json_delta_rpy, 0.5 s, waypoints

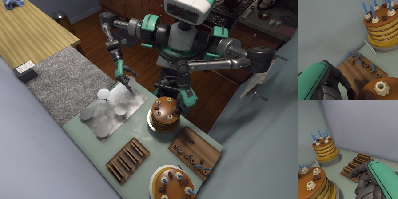R 406 -193 277, 8 75 -65, 100 -8 3, 60, tips 15 -5 124, 15 98 125, 6 44 74, -10 40 66, -22 39 60. L 481 92 251, 9 -7 -99, -65 -76 0, 17, tips 15 -24 125, 15 -67 125, 6 -43 67, -10 -42 60, -22 -40 55. Base. Camera 824 11 887, -48 -13 -87, -28 96 1

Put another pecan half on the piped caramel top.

{"right": {"position": {"x": 0.0, "y": -0.2, "z": -0.2}, "thumb": {"thumb_x": 0.3, "thumb_y": 0.1, "thumb_z": -0.2}, "middle": {"middle_x": 0.0, "middle_y": 0.1, "middle_z": -0.6}, "ring": {"ring_x": 0.0, "ring_y": 0.1, "ring_z": -0.5}, "little": {"little_x": 0.1, "little_y": 0.0, "little_z": 0.1}}, "left": {"position": {"x": -44.7, "y": -87.4, "z": -0.7}, "rotation": {"roll": 0.0, "pitch": 0.2, "yaw": -14.5}, "grip": 0.02, "thumb": {"thumb_x": 1.0, "thumb_y": -6.0, "thumb_z": -1.0}, "index": {"index_x": 0.6, "index_y": 5.1, "index_z": -1.1}, "middle": {"middle_x": -0.1, "middle_y": 0.0, "middle_z": 0.8}, "ring": {"ring_x": -0.2, "ring_y": -0.2, "ring_z": -0.3}, "little": {"little_x": 0.2, "little_y": 0.0, "little_z": -0.5}}, "base": {"forward": 0.0, "left": 0.1, "turn_left": 0.0}}
